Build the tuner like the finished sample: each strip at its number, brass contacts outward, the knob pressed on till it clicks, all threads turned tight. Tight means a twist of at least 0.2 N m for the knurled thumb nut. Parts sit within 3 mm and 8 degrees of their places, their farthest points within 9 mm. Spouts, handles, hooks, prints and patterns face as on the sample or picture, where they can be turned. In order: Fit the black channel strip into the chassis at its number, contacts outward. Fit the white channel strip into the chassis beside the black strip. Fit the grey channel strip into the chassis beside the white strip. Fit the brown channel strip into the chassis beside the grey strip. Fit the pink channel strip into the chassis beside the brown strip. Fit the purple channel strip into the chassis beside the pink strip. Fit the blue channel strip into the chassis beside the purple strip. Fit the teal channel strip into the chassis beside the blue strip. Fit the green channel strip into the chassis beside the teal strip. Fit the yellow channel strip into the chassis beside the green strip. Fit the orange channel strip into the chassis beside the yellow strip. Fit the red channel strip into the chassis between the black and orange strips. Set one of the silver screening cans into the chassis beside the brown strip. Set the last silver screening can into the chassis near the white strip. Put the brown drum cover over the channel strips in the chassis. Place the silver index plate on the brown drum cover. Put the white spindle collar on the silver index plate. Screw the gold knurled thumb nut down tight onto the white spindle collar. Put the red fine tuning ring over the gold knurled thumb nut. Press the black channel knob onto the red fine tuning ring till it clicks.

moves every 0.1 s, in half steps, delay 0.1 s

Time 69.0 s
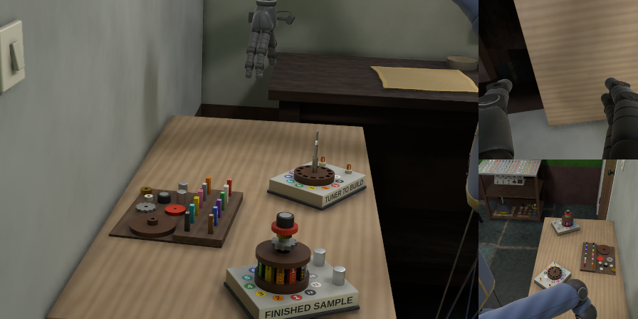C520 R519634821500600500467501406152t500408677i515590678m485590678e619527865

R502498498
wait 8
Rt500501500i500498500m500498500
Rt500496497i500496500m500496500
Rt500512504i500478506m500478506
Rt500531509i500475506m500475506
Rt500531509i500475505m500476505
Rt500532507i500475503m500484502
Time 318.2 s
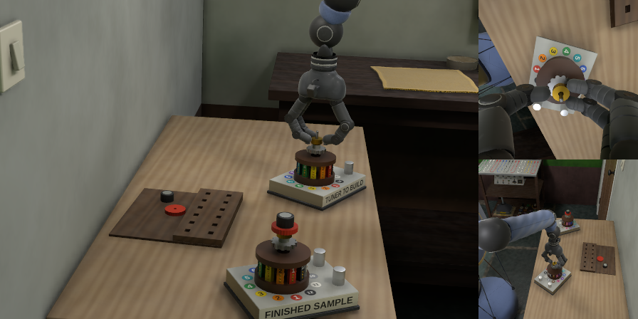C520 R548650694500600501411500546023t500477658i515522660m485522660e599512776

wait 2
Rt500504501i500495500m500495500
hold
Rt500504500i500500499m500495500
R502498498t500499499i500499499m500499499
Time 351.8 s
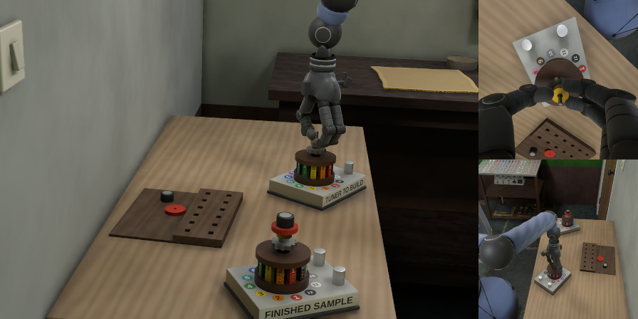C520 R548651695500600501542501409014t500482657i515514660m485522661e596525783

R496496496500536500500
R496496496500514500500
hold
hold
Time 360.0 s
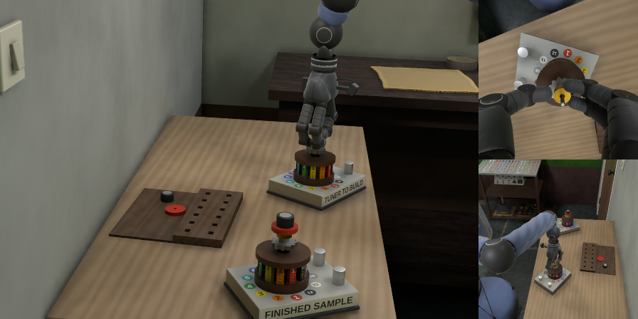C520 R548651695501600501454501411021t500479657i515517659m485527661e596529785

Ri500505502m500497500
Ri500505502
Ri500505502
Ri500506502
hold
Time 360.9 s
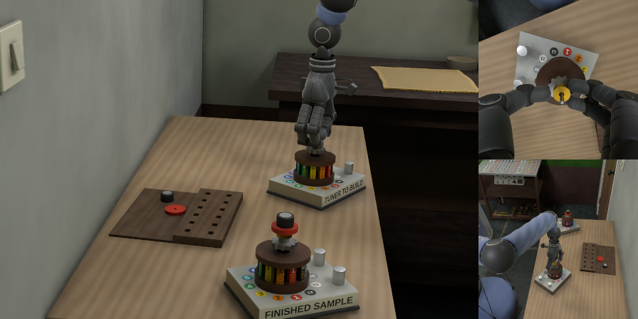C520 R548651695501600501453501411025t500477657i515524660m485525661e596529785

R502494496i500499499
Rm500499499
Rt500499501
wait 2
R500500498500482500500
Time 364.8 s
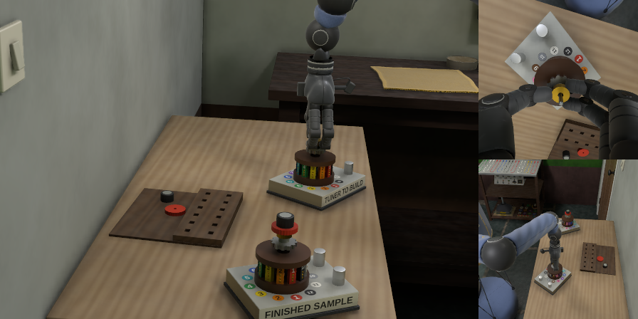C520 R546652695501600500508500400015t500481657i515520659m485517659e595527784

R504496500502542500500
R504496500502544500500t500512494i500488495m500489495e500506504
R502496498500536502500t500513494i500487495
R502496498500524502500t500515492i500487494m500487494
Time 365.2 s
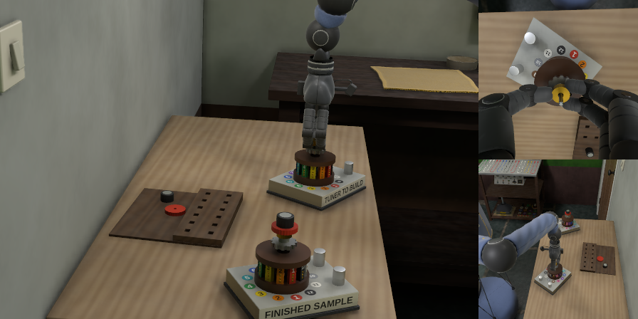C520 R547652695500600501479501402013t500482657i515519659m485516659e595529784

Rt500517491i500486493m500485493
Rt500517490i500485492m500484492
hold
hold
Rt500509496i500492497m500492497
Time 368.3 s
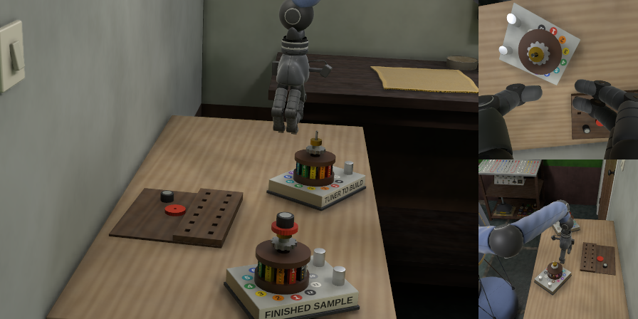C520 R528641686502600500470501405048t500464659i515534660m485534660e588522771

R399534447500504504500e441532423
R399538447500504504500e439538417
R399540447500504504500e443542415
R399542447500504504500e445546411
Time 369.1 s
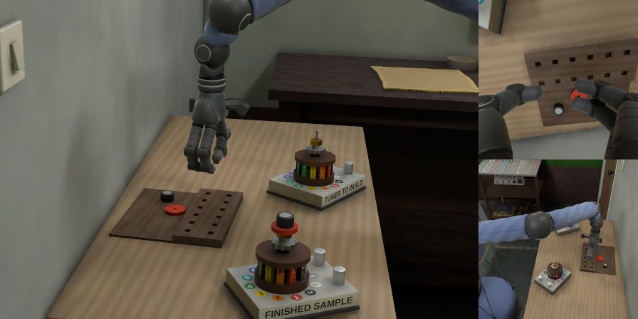C520 R483659664501600501465501406048t500464659i515534660m485534660e563538732

R438554467500502504500
R458550479
R480538490
R496524496
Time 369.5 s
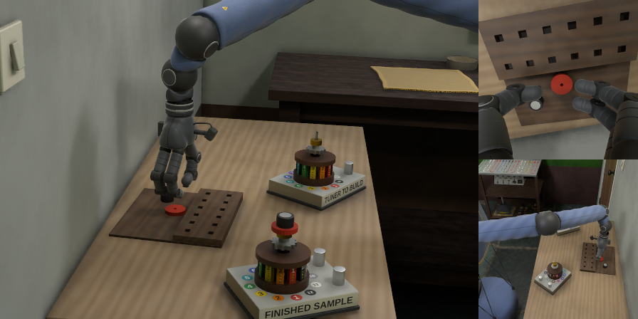C520 R468671657501600501463501407048t500464659i515534660m485534660e556550715

R502510500
hold
hold
hold
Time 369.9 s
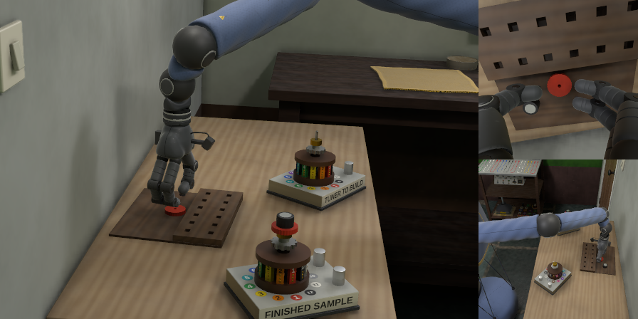C520 R467674656500600501463500407048t500464659i515534660m485534660e556552715

R502508498
R502518498
R502524498
R502522500
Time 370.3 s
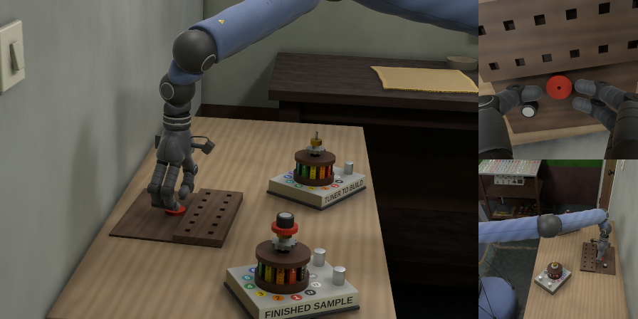C520 R467676656500600501463500407048t500464659i515534660m485534660e555554715

R502518500
R502512498
hold
hold
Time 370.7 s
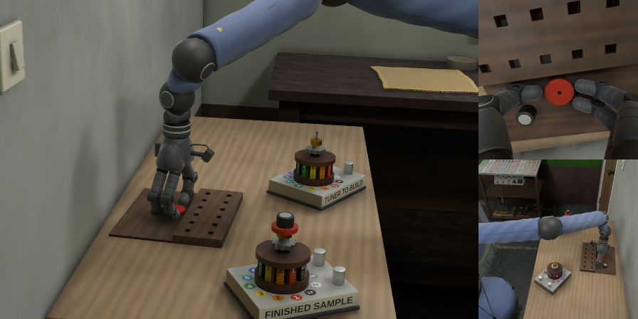C520 R467681656500600501463500407048t500464659i515534660m485534660e554557715

R502496500
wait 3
Rt500508500i500492500m500492500
Rt500512500i500488500m500488500
Rt500510500
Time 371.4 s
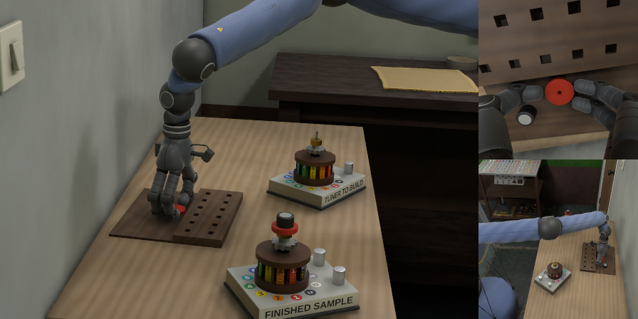C520 R467681656500600501463500407041t500468659i515531660m485531660e555557715

Rt500499500i500500499m500500499
Rt500501498i500499498m500499498
Rt500503497i500498498m500498498
Rt500505497i500496498
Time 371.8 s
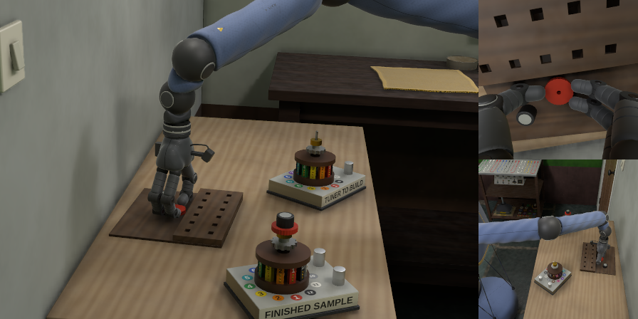C520 R467681656500600501463500407037t500469659i515528660m485528660e555557715

Rm500497499
Rt500505499m500496499
Ri500496499
hold
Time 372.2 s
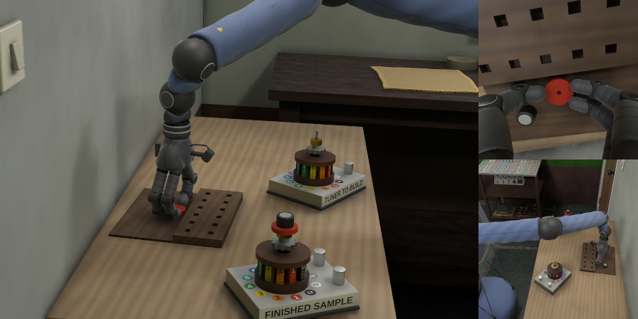C520 R467681656500600501463500407036t500470658i515528660m485528660e555557715

hold
R502488498e500494488
R504474498e500488486
R510456502
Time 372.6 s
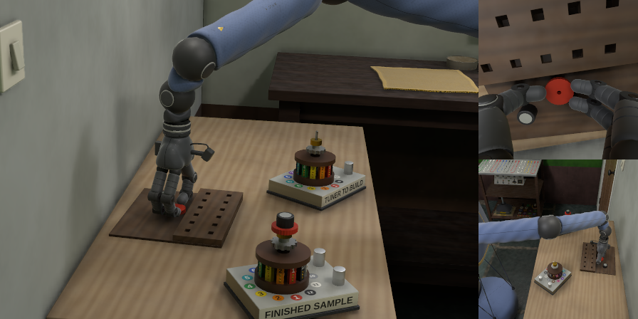C520 R467679657499600501463501407036t500470659i515528660m485528660e555556714

R522446508
R542436519
R566436529500500498500
R582436537t500505498i500496499m500495498e531448578
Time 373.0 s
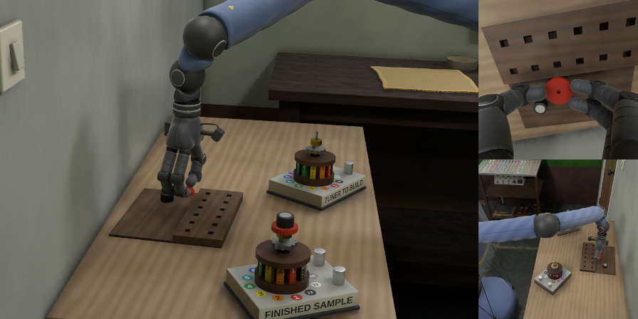C520 R474668660499600501463500407035t500471659i515527660m485528660e558547721

R593440543e537448584
R597442543e541456590
R599446545500498498500e543462587
R601448545e547464583
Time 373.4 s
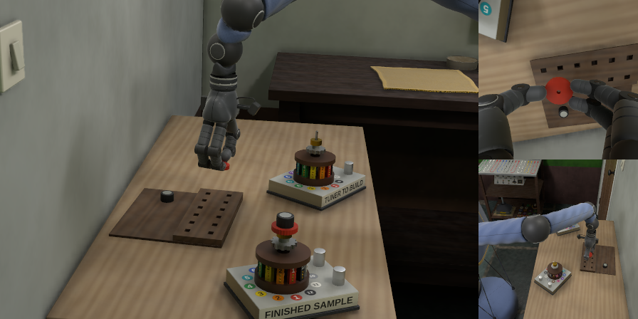C520 R493655669499600500463500407035t500471659i515527660m485528660e567535741

R601448545e549468579
R601448545e551470577
R601452547e553474575
R601456547e555478575
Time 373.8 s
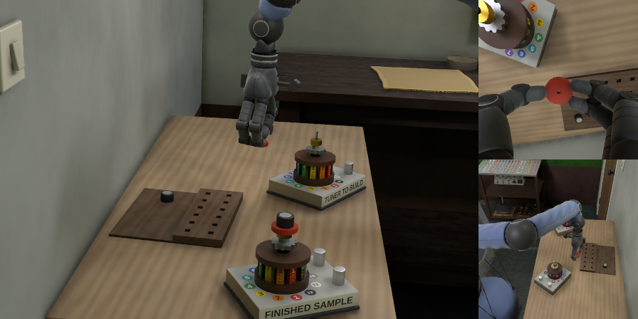C520 R515644679498600500464500407035t500471659i515527660m485528660e579527760

R603458547e557482573
R599466545e557486569
R593476541e553494563
R576492533e541502552
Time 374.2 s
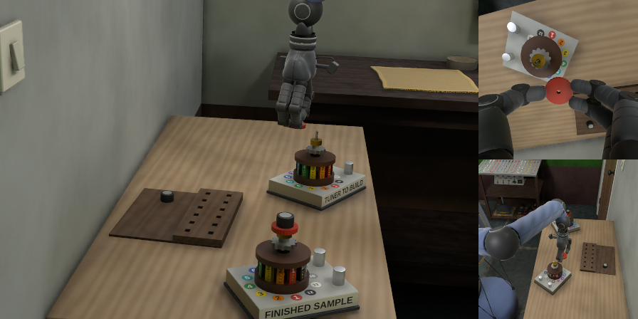C520 R536637689498600500464499407035t500471659i515527660m485528660e593522776

R556506523
R532516514502498498500
R516516506
R506508500500500498500
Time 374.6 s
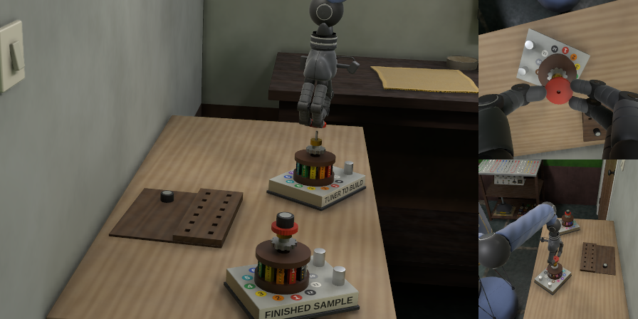C520 R547639694499600500465500406035t500471659i515527660m485528660e599522784

R504500498
hold
hold
R502500496504500498500
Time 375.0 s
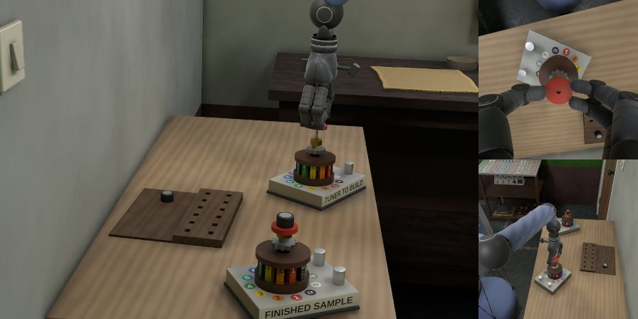C520 R547639694500600500464500407035t500471659i515527660m485528660e599523785

R502502496506500496500
R502502496508500494500e484486470
R502502496508500492500e486476464
R502508496506500496500e490480470
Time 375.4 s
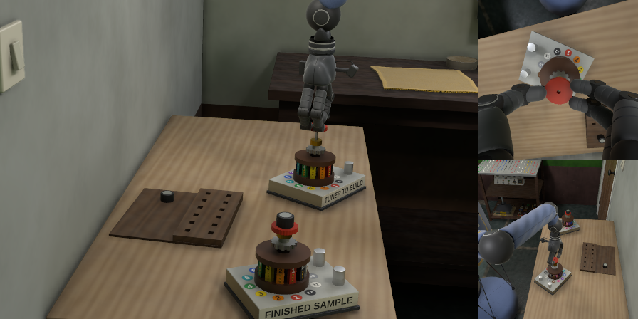C520 R547640694503600505464505407035t500471659i515527660m485528660e597521781

R502514498e496490484
R504520500e494502494
R502522500500500500500
R502520498
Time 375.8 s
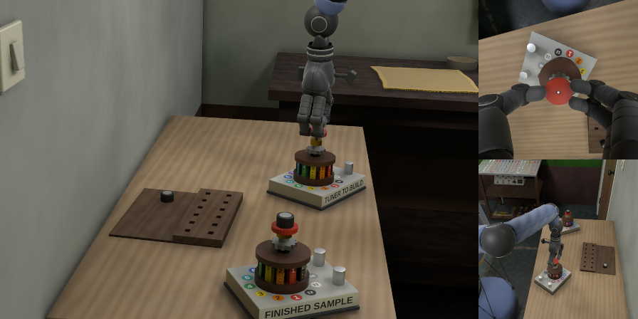C520 R547644694505600506465508407035t500470659i515527660m485528660e595518776

R504512498
R504504498
hold
R502498498
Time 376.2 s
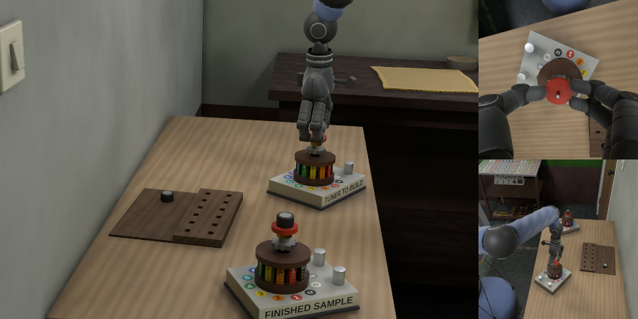C520 R547647694505600506465508407035t500470659i515527660m485528660e594520776

hold
Rt500504498i500498499m500496499
Rt500501500i500499500m500499500
Rt500499500i500501500m500501500
Rt500498500i500502500m500502500
Rt500496500i500504500m500504500
Rt500495500i500505500m500505500
Rt500495500i500506500
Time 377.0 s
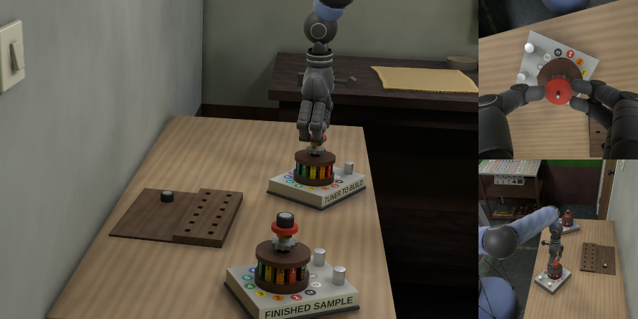C520 R547647694505600506465508407038t500468659i515528660m485530660e594520776

Rt500497500m500503500
hold
hold
R502486498t500504500i500495500m500496500
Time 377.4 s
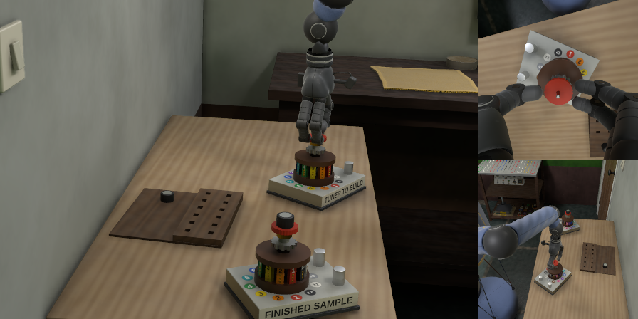C520 R547647694505600506465508407048t500464659i515534660m485534660e594520776

R502472498m500495500
R500462496i500495500m500495500
R494458496i500499500m500499500
R472466490t500505498i500497499m500498499e498486484
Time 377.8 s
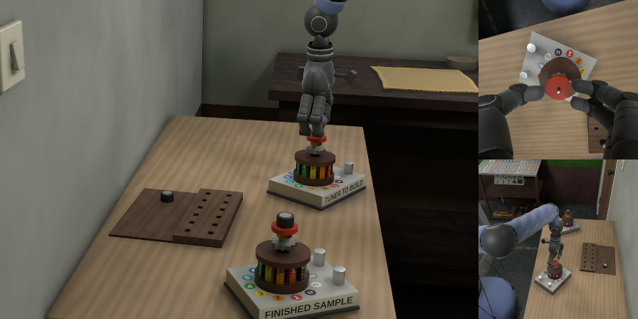C520 R547642694505600506465508407040t500468659i515530660m485530660e595518777

R450480485500504500500t500503500i500498500m500498500e484492470
R422498477500510500500t500503499i500497499m500497499e465508458
R402510471498518502500t500500501i500499500m500499500e453522451
R392522469498522502500t500502499i500497499m500498499e445530447
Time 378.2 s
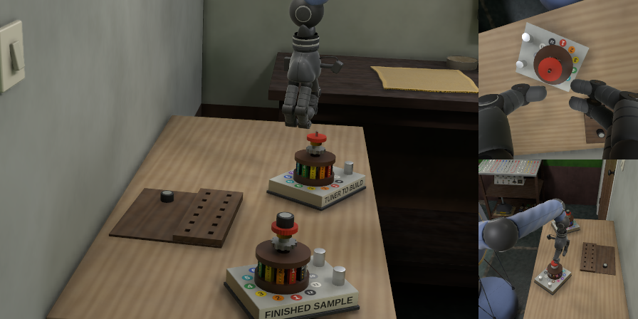C520 R536638691505600506461507408034t500471658i515527660m485528660e592516770

R388528471498526504500t500500501i500501501m500500501e443536445
R386532471498526506500e443544443
R388536469498526506500e443548439
R388538469498528506500e445550435
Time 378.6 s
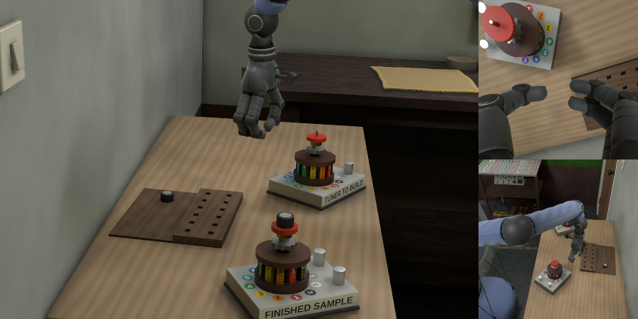C520 R511644685505600503445506417033t500471659i515527660m485527660e580523758

R388538469498528506500e445554431
R388542469500526508500e447560427
R390544469500526508500e449564423
R394550469500524506500e451572417
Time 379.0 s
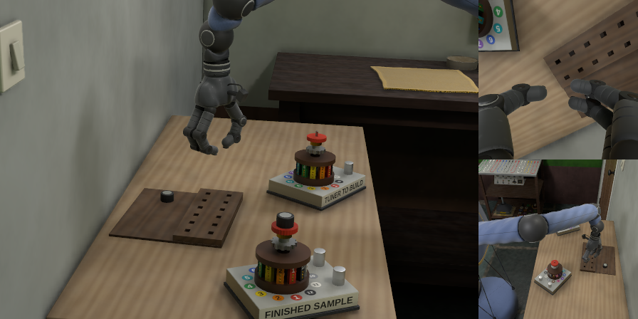C520 R486653679503600502429504430034t500471659i515528660m485528660e568533742

R402552473500522506500e455572415
R426554479500516506500e465566432
R452550487e475556452
R478540492500502504500
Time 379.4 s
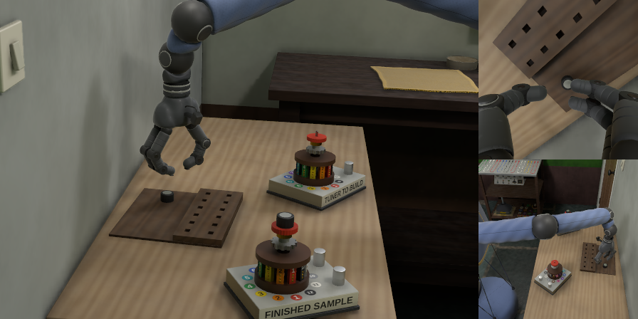C520 R465665674502600501419502442034t500471659i515528660m485528660e558547724

R492528496
R500512498
hold
hold
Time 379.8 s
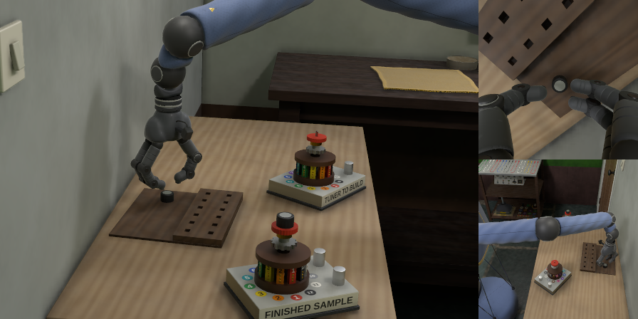C520 R461671673501600501418501442034t500471659i515528660m485528660e556552721

hold
R502510498
R504522498
R504528498
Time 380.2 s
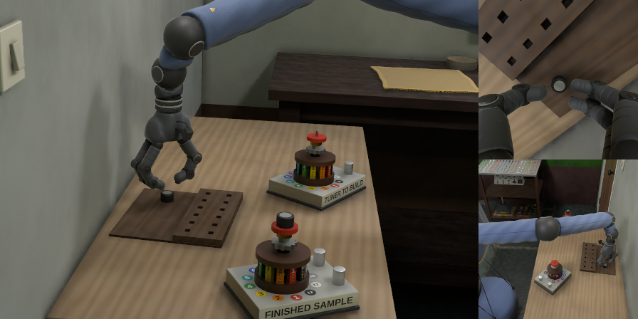C520 R461672673500600501418500442034t500471659i515528660m485528660e556553722

R502526500
R502522500
R502514498
R502504498
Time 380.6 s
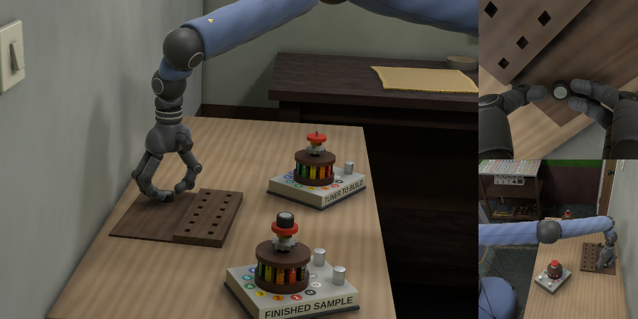C520 R462679673500600501418501442034t500471659i515528660m485528660e555557722

hold
hold
hold
Rt500509500i500491500m500491500
Rt500512500i500488500m500488500
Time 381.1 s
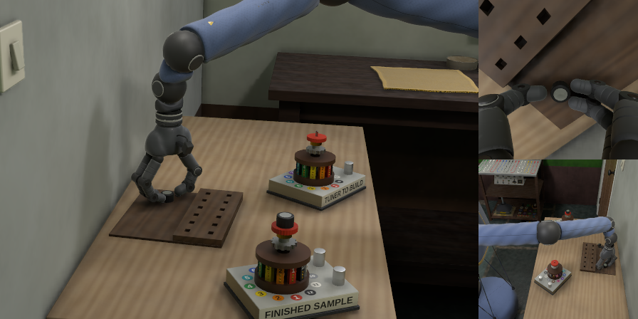C520 R462680673500600501418500442034t500471659i515528660m485527660e555557722

Rt500511500i500487500m500488500
Rt500497499i500499499m500499499
Rt500504494i500494495m500494495
R502500498t500513490i500488492m500489492
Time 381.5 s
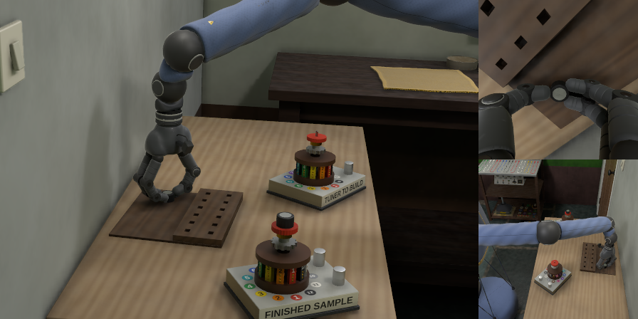C520 R462680673500600501418500442022t500476660i515521661m485520661e555557722

Rt500519488i500485491m500485491
Rt500518490i500485492m500485492
Rt500519490i500483492m500483492
hold
Ri500483491
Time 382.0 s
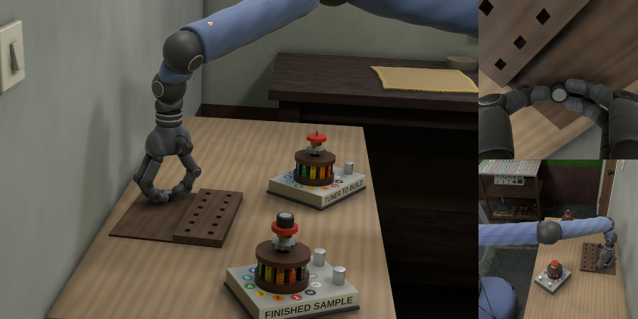C520 R462680673500600501418500442020t500478657i515520660m485520660e555558722

hold
hold
R502484498
R504468498
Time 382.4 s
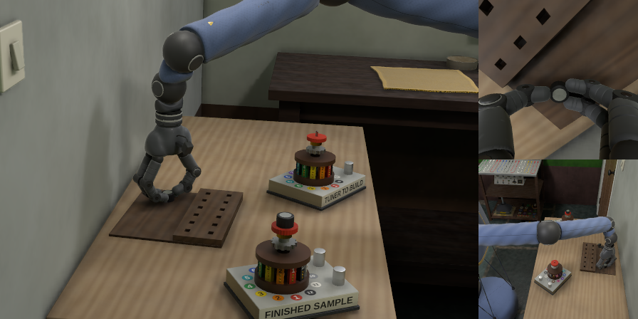C520 R462680673500600501418501442020t500478658i515520661m485520660e555558722

R516450502e508470506
R532438506
R560430515500498500500
R588430523
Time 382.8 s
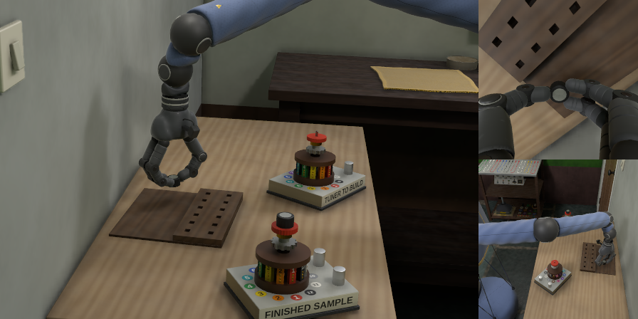C520 R466669674499600501418500442020t500478658i515520661m485520660e558550726

R606432527500496498500e543444591
R612436527500494498500e547446587
R614440527500496498500e549452583
R616442527500496498500e553458583
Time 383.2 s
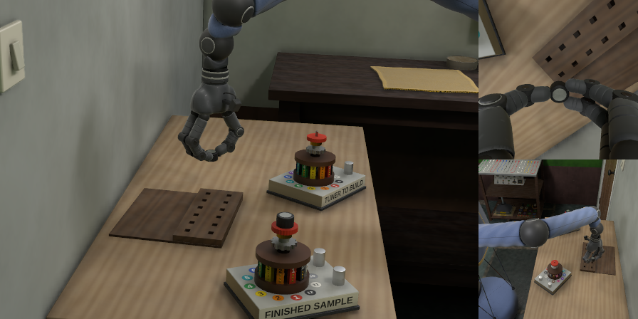C520 R486656679498600501420499440020t500478658i515520661m485520660e568536746

R618444529500494496500e555464581
R618446529e557468577
R618448527500496496500e557472573
R620452529500494496500e559476571
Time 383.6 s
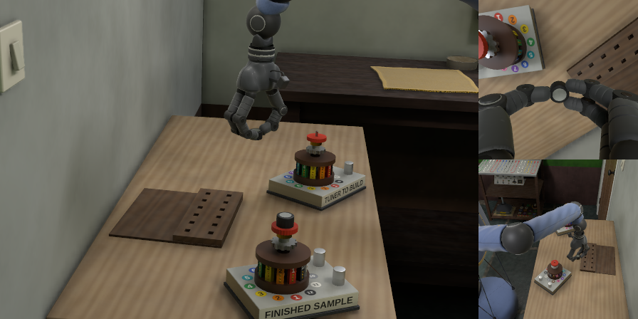C520 R514643686498600500422499437020t500478658i515520661m485520660e582527765

R618458529e559482569
R614468527500498498500e557488563
R596486521500498498500e545498551
R574502517500498496500e528508540
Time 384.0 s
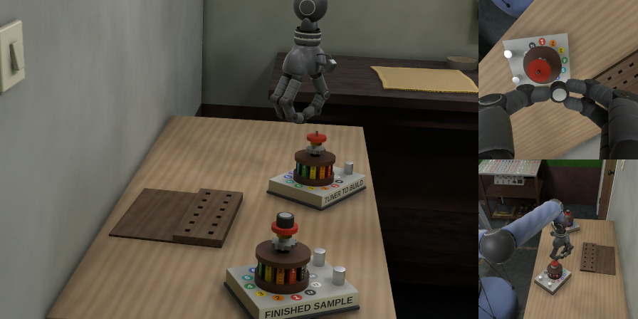C520 R536635691498600500424498435020t500478658i515520661m485520660e596522780

R542514509
R520518504
R508512500
Rt500518491i500482490m500482490
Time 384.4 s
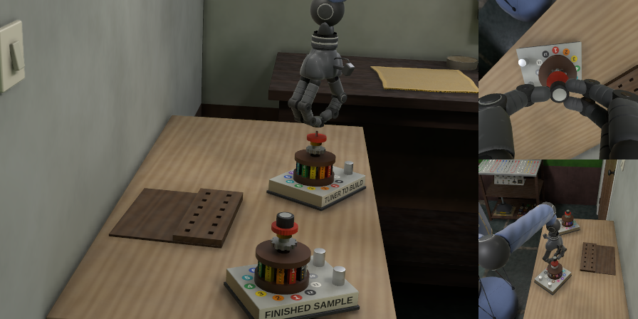C520 R547638694499600500425499434020t500478658i515520661m485520660e600523786

hold
hold
R502502498500500502500
R502508498498500504500
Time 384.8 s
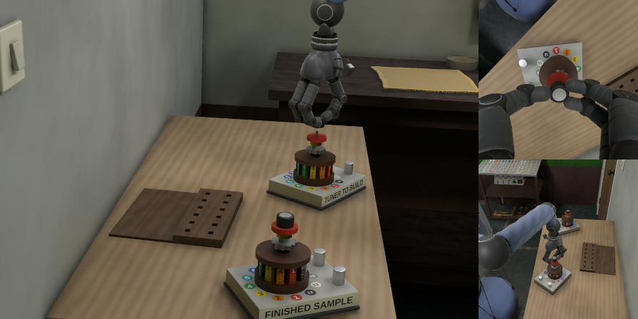C520 R547638694499600500425499434020t500478658i515520661m485520660e600523786

R502510498496500506500
R502512498
R502514498
R502516498
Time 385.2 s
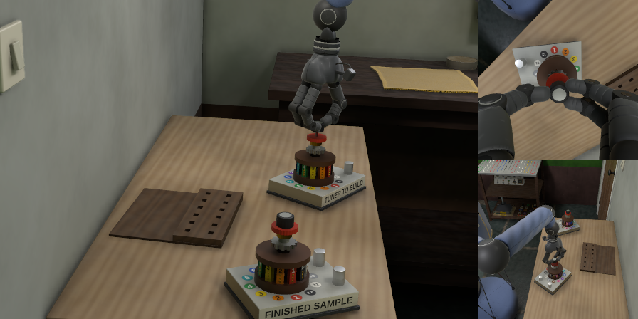C520 R547641694496600498425496434020t500478658i515520661m485520660e600526788

R502516498
R502516498500500502500
R502516498
R502522498e494512500
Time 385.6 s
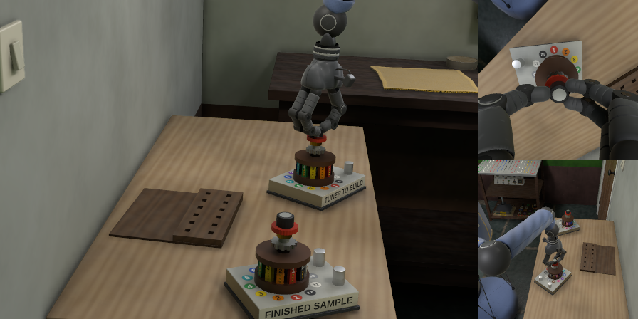C520 R547644694495600498425495434020t500477658i515520660m485520660e599528788

R502528498t500519489m500483491e494512500
R502530498
hold
hold
